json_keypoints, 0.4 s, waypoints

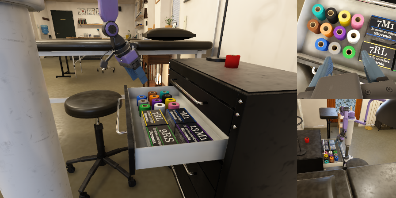R 438 61 182, 47 -19 -86, -33 -94 3, 66. Camera -71 -355 346, 76 54 -37, 58 -81 0
{"arm": {"points": [381.9, 84.0, 285.8, 452.8, 101.7, 181.4, 424.1, 20.5, 183.6]}}

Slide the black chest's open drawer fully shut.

{"arm": {"points": [302.2, 204.1, 188.0, 382.2, 186.6, 90.3, 322.5, 124.5, 90.5]}}
